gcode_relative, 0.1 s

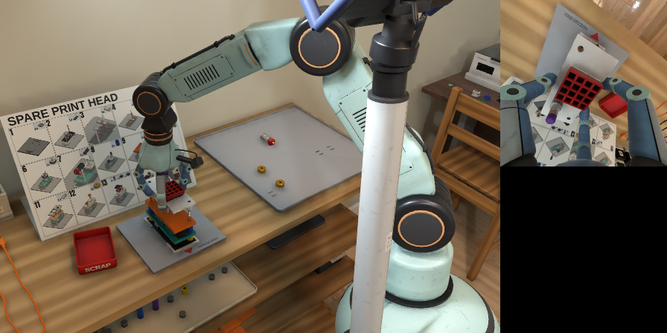R 420 303 131, 0 0 -100, 1 100 0, 65, tips 0 -52 146, 31 18 147, -28 18 146. Base. Camera -354 725 826, 61 -54 -57, -63 -77 6

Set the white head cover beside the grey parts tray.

G91 G1 X-0.2 Y-2.5 Z4.4 A0.0 B0.0 C0.0 S49.5
